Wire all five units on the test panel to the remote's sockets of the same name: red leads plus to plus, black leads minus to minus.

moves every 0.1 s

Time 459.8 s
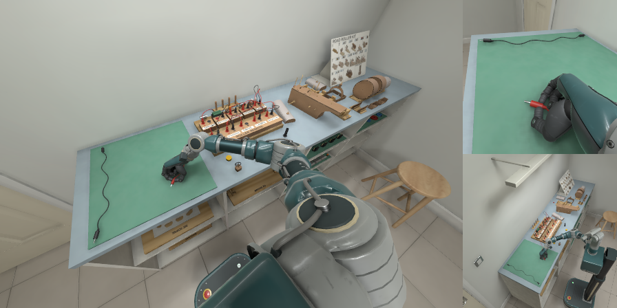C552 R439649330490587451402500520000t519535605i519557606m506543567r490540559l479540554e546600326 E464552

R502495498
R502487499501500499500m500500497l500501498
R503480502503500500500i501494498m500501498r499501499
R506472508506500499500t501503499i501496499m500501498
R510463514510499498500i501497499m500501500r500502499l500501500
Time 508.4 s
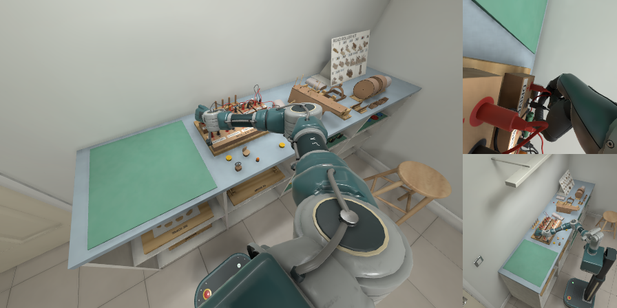C552 R471629416526555580405500531000t517535606i518556608m506544566r490541558l479540553e552574337 E464552

R500500497t501508496i502491495m500500497l500501498
R500500498m500501498r499501499
hold
hold
R501501498r500501499l500501499
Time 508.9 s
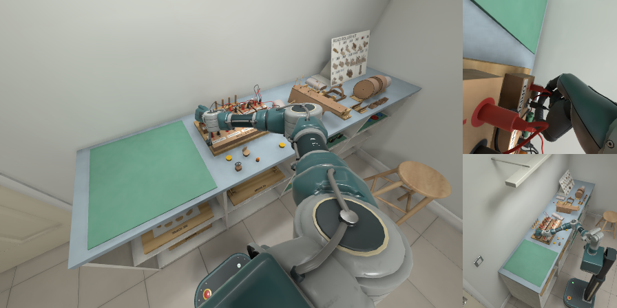C552 R471629416526555580405500531000t518535606i519556608m506545563r490542557l478541551e552574337 E464552

R501502498t502514492i503486491m500500501r500501500l501500500
R502503498t503521487i504479485l500500501
R502504498t503524485i505477483
R502505498m500500499l500500499
R503506499t504523484i506477482r500500499
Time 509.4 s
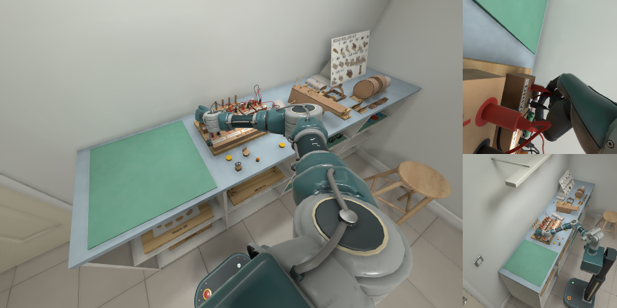C552 R471630416526554580405499531000t517536606i518556609m506545564r490543557l478542552e552574337 E464552

R503507498t504523484
R504507497t504523484i506476481
R503508496
R502509496
R502510496
